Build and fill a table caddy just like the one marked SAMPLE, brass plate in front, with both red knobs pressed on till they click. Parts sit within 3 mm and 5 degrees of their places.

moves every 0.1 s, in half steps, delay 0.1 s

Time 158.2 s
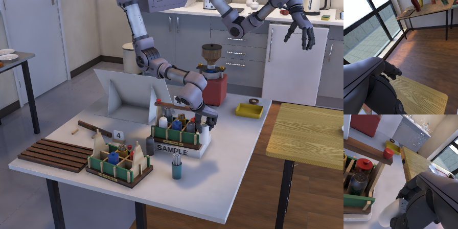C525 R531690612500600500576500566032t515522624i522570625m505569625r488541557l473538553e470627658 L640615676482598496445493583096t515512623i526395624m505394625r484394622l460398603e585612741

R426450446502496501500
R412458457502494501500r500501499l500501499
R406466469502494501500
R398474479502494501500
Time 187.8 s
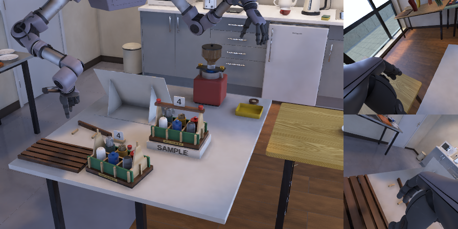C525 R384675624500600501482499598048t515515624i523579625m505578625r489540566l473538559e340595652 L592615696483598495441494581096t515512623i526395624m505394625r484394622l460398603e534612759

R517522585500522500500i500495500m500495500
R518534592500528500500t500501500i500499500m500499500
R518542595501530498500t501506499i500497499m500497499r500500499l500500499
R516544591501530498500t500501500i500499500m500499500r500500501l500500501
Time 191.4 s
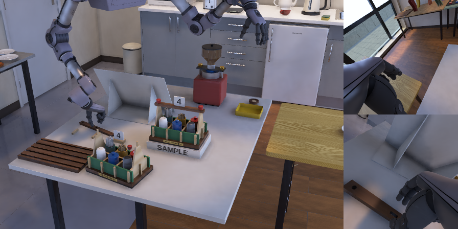C525 R397726692500600500560500580036t515521625i523573625m505572625r489540566l473537560e355617715 L591615696483598495441493581096t515512623i526395624m505394625r484394622l460398603e534612759

R500534500
R500520500
R500508500
hold
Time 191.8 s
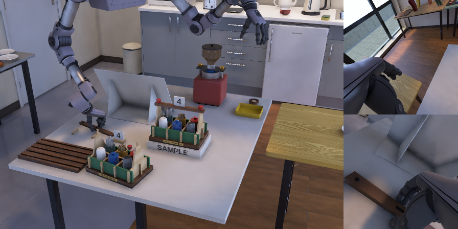C525 R397731692500600500560500580036t515522625i523573625m505572625r489540566l473537560e359620713 L592615696483598495441493581096t515512623i526395624m505394625r484394622l460398603e534612759

Rt500502500i500499500m500498500
Rt500505500i500496500m500495500
hold
Rt500506500i500495500m500495500
Rt500506500i500495500m500495500
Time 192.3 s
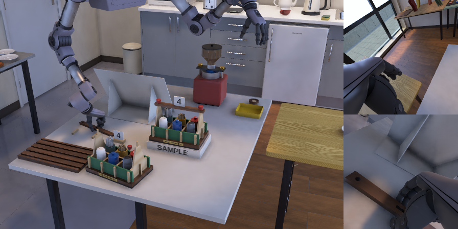C525 R397731691500600499560501580031t515523625i523570625m505568625r489540566l473537560e359620713 L591615696482598495441493581096t515512623i526395624m505394625r484394622l460398603e534612759

Rt500506500i500496500m500495500
Rt500507499i500495500m500495500
Rt500508499i500495500m500494500
Rt500509499i500495500m500494500
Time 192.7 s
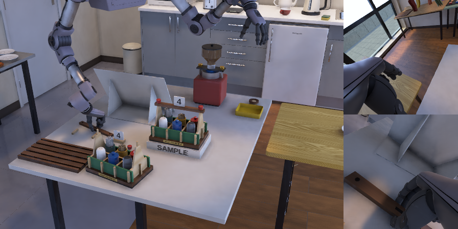C525 R397731691500600499559501580024t515525625i522565625m505563626r489540566l473537560e359620713 L591615696482598495441493581096t515512623i526395624m505394625r484394622l460398603e534612759

Rt500503499i500495500m500500499
Rt501509498i500498499m500497498
Rt501518495i500495498m500494497r500500498l500500498
Rt503526492i499492497m500489496r500500497
Rt503527491i499490496l500500497
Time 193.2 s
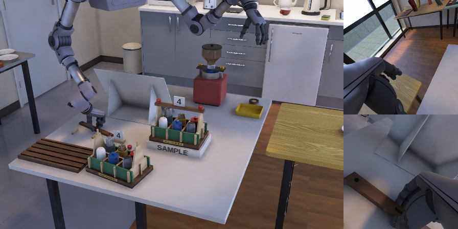C525 R397731691500600499560501580020t515526625i522561625m505561625r489540566l473537559e359620713 L591615696482598495441493581096t515512623i526395624m505394625r484394622l460398603e534612759

R503498504m500489495r500500497
R504478502r500500497l500500498
R502450496i499489496l500500498
R504424484500498500500t502524492m500488495r500500497l500500498
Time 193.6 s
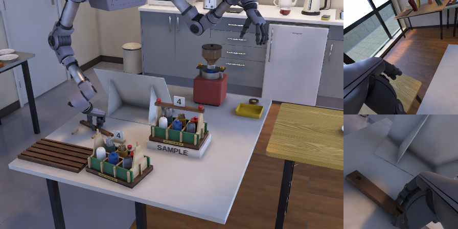C525 R397729692500600500560500580018t515528624i522561625m505561625r489540562l473537556e358619713 L592615696483598495441493581096t515512623i526395624m505394625r484394622l460398603e534612759

R512410472500496500500
R521406455r500501497l500501498
R526414441502498501500
R530422428502496501500
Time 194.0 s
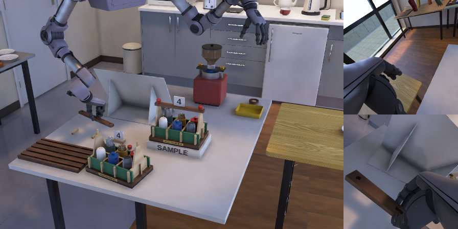C525 R400711686500600499558501581018t515528624i522561625m505561625r489540559l473538554e349613713 L592615696482598495441493581096t515512623i526395624m505394625r484394622l460398603e534612759

R538430418r500501498l500501498
R540440415501498498500
R540444410501496498500
R540454410
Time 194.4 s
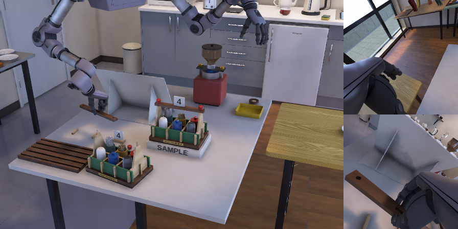C525 R407696669500600500556500583018t515528624i522561625m505561626r488542556l473539552e344613697 L592615696483598495441493581096t515512623i526395624m505394625r484394622l460398603e534612759

R542458405502496501500r500501500l500501499
R543464403502496501500
R544466401
R543472403500498500500
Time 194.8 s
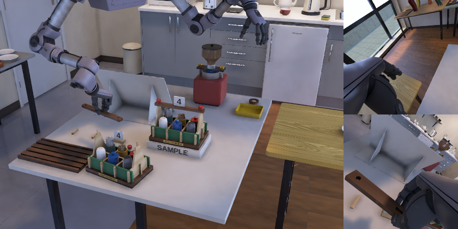C525 R416687650500600501554499584018t515528624i522561625m505561626r488543556l472540551e349615678 L592615696483598495441493581096t515512623i526395624m505394625r484394622l460398603e534612759

R544476401500496500500
R544480401500496500500
R545482400500496500500
R544486401
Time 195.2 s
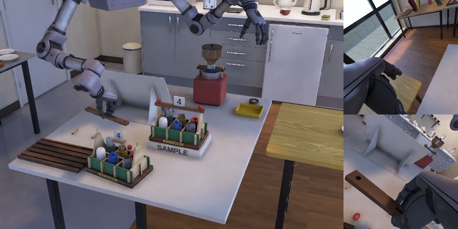C525 R425681628500600501552499585018t515528624i522561625m505561626r488543556l472540551e362619663 L591615696483598495441493581096t515512623i526395624m505394625r484394622l460398603e534612759

R544490401500498500500
R543500403
R540508410498496499500
R529518436
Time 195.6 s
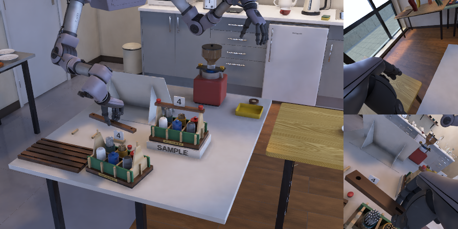C525 R434679607500600502551498586018t515528624i522561625m505561626r488543556l472540551e382620649 L592615696483598495441494581096t515512623i526395624m505394625r484394622l460398603e534612759

R518526464
R506522489
R501508498
hold
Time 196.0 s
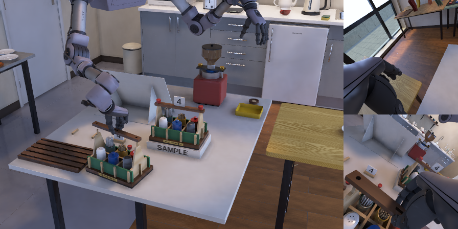C525 R439684598501600502549498587018t515528624i522561625m505561626r488543556l472540551e395619644 L592615696483598495441493581096t515512623i526395624m505394625r484394622l460398603e534612759

R498500499499500502500
hold
hold
R500508500498498495500
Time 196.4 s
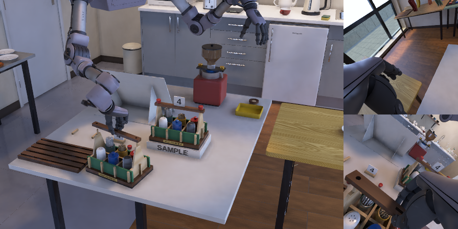C525 R439684598500600502549499587018t515528624i522561625m505561626r488543556l472540551e396619644 L592615696483598495441493581096t515512623i526395624m505394625r484394622l460398603e534612759

R501518503498496490500
R499526502499496493500
R500526500
R500524500
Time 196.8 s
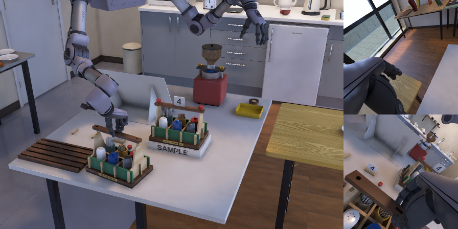C525 R439687598505600501547497588018t515528624i522561625m505561626r488543556l472540551e396619644 L591615696482598495441493581096t515512623i526395624m505394625r484394622l460398603e534612759

R499522502
R500514500
hold
R500500500
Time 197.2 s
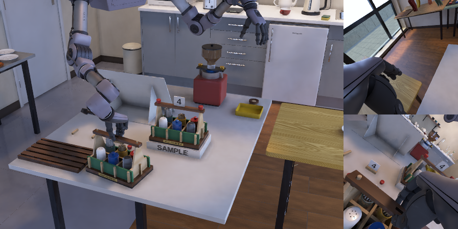C525 R439692598505600501547497588018t515528624i522561625m505561626r488543556l472540551e398619644 L592615696483598495441493581096t515512623i526395624m505394625r484394622l460398603e534612759

hold
Rt502518495i499491498m500490496
Rt501506499i500497499m500497499
Rt500499500i500501500m500501500
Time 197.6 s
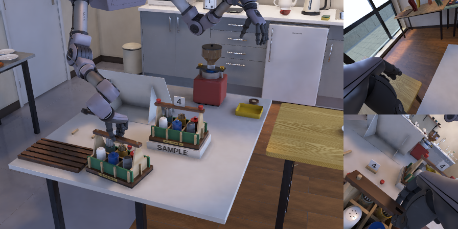C525 R439692598505600501547497588019t515528624i522562625m505561626r488543556l472540551e398619644 L592615696483598495441493581096t515512623i526395624m505394625r484394622l460398603e534612759

hold
Ri500501500m500501500
Rt500500499i500501500m500501500
Rt500498500i500503500m500503500
